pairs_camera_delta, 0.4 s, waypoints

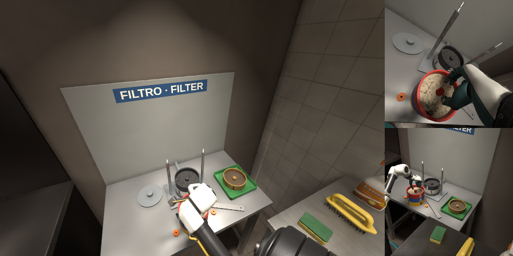R 5 343 663, 0 86 52, -15 -51 84, 36, tips 14 21 124, 24 73 125, 6 72 126, -10 40 66, -22 39 59. Base. Camera 790, 0 -85 -52

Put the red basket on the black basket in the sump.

position x=-1 y=+24 z=+13 grip=+1 thumb thumb_x=+0 thumb_y=+0 thumb_z=+0 middle middle_x=+0 middle_y=+0 middle_z=+0 ring ring_x=+0 ring_y=+0 ring_z=+0 little little_x=+0 little_y=+0 little_z=-1 | base forward=+0 left=+0 turn_left=+0.0
